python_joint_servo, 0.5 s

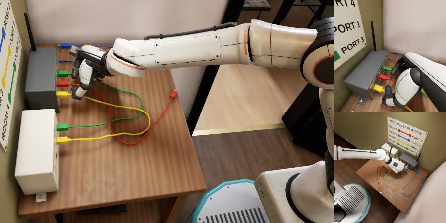R joints 30 32 87 -54 30 99, 721 -434 54, 49 1 -87, -2 -100 -2, 25, tips 23 33 155, 24 97 157, 8 62 105, -14 57 94, -30 56 85. Torso joints 374. Base. Camera 673 212 717, -25 -60 -76, -96 21 16
arm.servo_j([0.529, 0.562, 1.521, -0.937, 0.532, 1.733])
arm.gripper.move(0.025)
arm.move_thumb(0.023, 0.033, 0.155)
arm.move_index(0.024, 0.097, 0.157)
arm.move_middle(0.008, 0.062, 0.105)
arm.move_ring(-0.014, 0.057, 0.094)
arm.move_little(-0.030, 0.056, 0.085)
torso.move(0.374)
base.move(0.000, 0.000, 0.000)

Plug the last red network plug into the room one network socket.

arm.servo_j([0.484, 0.476, 1.623, -1.157, 0.765, 2.026])
arm.gripper.move(0.017)
arm.move_thumb(0.024, 0.039, 0.155)
arm.move_index(0.024, 0.094, 0.156)
arm.move_ring(-0.014, 0.057, 0.093)
arm.move_little(-0.030, 0.055, 0.085)
